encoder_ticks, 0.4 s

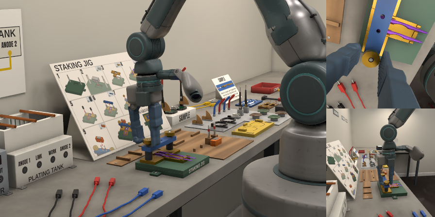R joints -16 27 117 -1 41 -99, 466 121 77, -8 -3 -100, -90 -44 9, 35. Torso joints 139. Base. Camera -689 866 454, 81 -55 -21, -56 -83 -1
1868,2353,3381,2036,2512,918,35,139,0,0,2048

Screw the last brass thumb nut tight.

1859,2354,3379,1971,2494,439,16,139,0,0,2048
